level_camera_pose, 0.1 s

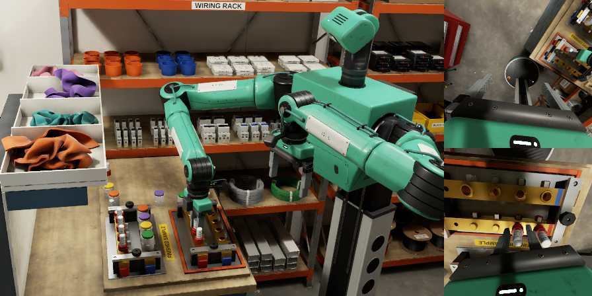R -25 948 1392, 0 100 0, 47 0 -89, 34. L 209 644 1171, 0 100 0, -56 0 83, 110. Base. Camera 1039, 3 43 90, 100 -6 0
R494737598500600500547500411034 L552661543500600500444500583110 B500500500

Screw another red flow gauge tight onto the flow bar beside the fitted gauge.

R494737598500600500583500444034
